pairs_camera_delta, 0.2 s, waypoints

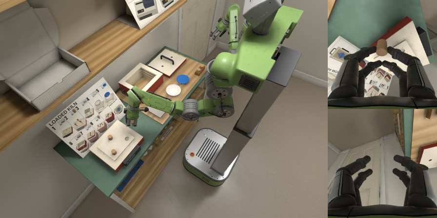R 411 -579 1487, -20 28 94, -80 50 -32, 51, tips 18 -34 147, 18 34 147, -18 34 147, -18 -34 147. L -204 81 1145, -26 61 75, 22 79 -57, 20, tips 18 16 146, 18 -19 147, -18 -8 143, -18 7 142. Base. Camera 1116, -3 -57 -82

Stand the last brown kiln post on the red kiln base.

R: position x=+0 y=+0 z=+0 grip=+1 thumb thumb_x=+0 thumb_y=+0 thumb_z=+0 index index_x=+0 index_y=+0 index_z=+0 middle middle_x=+0 middle_y=+0 middle_z=+0 ring ring_x=+0 ring_y=+0 ring_z=+0 | L: position x=-24 y=+37 z=-24 rotation rx=-0.5 ry=-2.8 rz=-2.3 grip=-15 thumb thumb_x=+0 thumb_y=-8 thumb_z=-2 index index_x=+0 index_y=+11 index_z=-3 middle middle_x=+0 middle_y=-1 middle_z=+1 ring ring_x=+0 ring_y=+1 ring_z=+1 | base forward=+0 left=+0 turn_left=+0.0
